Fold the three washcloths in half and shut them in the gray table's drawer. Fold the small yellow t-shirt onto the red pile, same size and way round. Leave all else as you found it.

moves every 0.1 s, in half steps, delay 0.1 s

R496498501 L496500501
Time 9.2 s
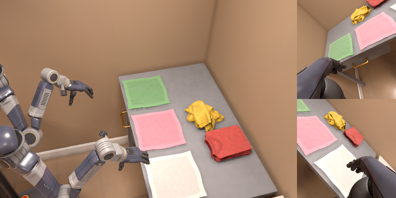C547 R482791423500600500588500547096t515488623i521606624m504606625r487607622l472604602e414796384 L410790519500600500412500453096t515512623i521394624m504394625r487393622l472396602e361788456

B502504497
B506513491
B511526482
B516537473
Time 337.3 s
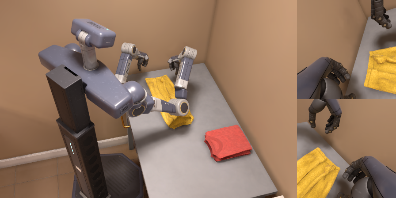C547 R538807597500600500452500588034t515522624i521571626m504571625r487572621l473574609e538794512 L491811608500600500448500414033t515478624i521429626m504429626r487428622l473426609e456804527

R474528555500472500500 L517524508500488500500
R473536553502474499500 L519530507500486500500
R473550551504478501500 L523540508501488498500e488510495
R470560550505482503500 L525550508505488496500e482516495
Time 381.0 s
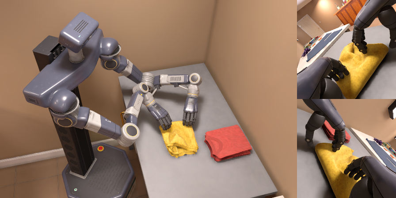C547 R522832511518597484573476436058t515510625i521583626m504583625r487584622l472586609e474790461 L553833517494597476523524594057t515490624i521417626m504417625r487417621l472414609e496811575

R500524500 L497524497
R498520501 L498520499
R498510499
L498502501
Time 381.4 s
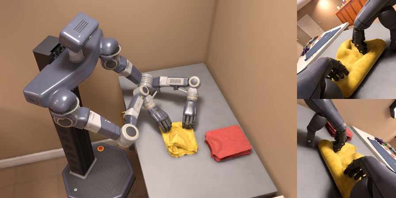C547 R522836511518597484573476436057t515511625i521583626m504583625r487584622l472586609e473792461 L553836517495597476523524594057t515489624i521417626m504417625r487417621l472414609e495812574

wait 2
R499502496t500503500i499499500m500499500r500494500l500494500 L497502497t500497500i500501500m500501500r500506500l500506500
R501502496t501510500i499495500m500497500 L496504495t501491500i499504500m500503500
R502504493t501520498i499490499m500495499 L496504495t501481498i499510499m500505499
Rt501522497i500488499m500493499r500497500l500497500 L496504493t502478497i499511499m500506499r500503500l500503500
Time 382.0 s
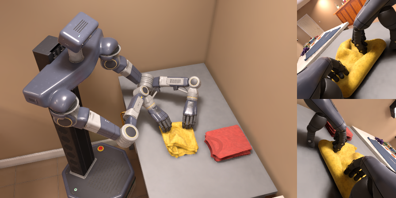C547 R522837511518597484573476436051t515515625i521580626m504581625r487579622l472580610e473792460 L553837516495597476523524594051t515485624i521420626m504419625r487422621l472420609e495812574

R500500494t502526493i500484497m500490498r500494500l500495500 Lt502474493i500515497m500509498r500505500l500505500
R501498496t501512496i500490498m500491499r500492500l500492500 L496498495t501483495i500512498m500509499r500507500l500507500
Rt500500501i500496500m500494500r500491500l500491500e504494499 L496498495t500493499i500508499m500508500r500507500l500507500
R499500496t499492503r500493500 L498498494t499503502i500503500r500507500l500507500
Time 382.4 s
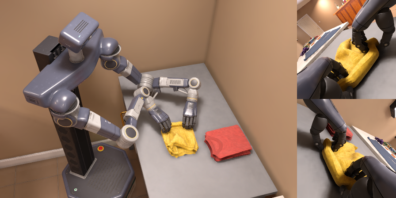C547 R523837510518597484573476436014t517539619i521566623m504571624r487572622l472573610e473791460 L553837515495597476523524594012t517459619i521434623m504429624r487428621l472426609e495813574

R501500496t499491503i500502501r500497500l500498500 L499500496t499506503i500501501m500503501r500506500l500506500
R501500496t499492502i500502501m500500501r500501500l500501500 L498500494t499505502r500505500l500505500
R501500496t499492502i500503501m500500501l500502500 L496500495t499506502i500499501r500502500l500502500
R501500496t499496502i500500501m500498501r501500500l501500500 L496500495t499509503i500496501m500499501r500499500l500499500
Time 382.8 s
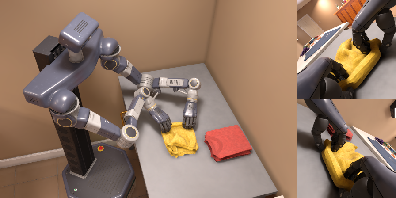C547 R523837509518597484573476436025t516529623i521568625m504569625r487568622l472570610e473791459 L553838514495597476523525594016t516465622i521436624m504432625r487434622l472433609e495813573

R501500496t500507499i500497500m500499500r500496500l500496500 L496500495t499510503i501497501m500500501r500498500l500497500
R501502496t501518495i500491498m500496499r500495500 L496502495t500504502i500500501m500503501r500501500l500500501
R501502496t503529490i500486496m500493498r500495500l500495500 L496502495t501493498i500504499m500502499r500504500l500504500
R501502496t503524490i500486496m500493498 Lt501481494i500509497m500505498r500505500l500506500
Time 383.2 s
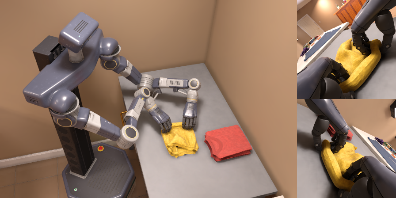C547 R524838508518597484573476436013t516537622i521564625m504566624r487565622l472567610e473791459 L552837513495597476523525594023t515472625i521434625m504434626r487434622l472431609e495813573

R501502496t502518492i500488496m500494498r500497500l500497500 L498504494t503471489i500514495m500507497r500505500l500505500
R499502496t502516493i499487496m500494499r500497500l500498500 L498502494t502476490i499513496m501507498
R499502496t502517493i499486496r500497500l500498500
Rt502517492m501494498r500497500l500498500 L497502497t502483492i499512496l500501500
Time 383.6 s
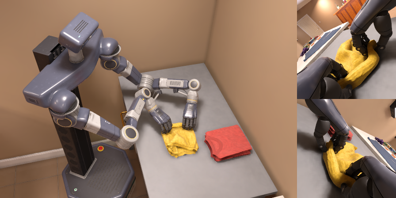C547 R525838508518597484573476436005t517543621i521562624m504563624r487562622l472564610e473791458 L552838512495597476523525594005t516458621i521439624m504437624r487439622l473437609e495813573

Rt502518492i499485495m501493498r500496500l500497500 Lt502482492i500513496m500506498r500501500l500501500
Rt501517492 Lr500502500l500502500
Lt502481491i500514496m500507498
Rt502519491i500484495l500499500 Lr500502500
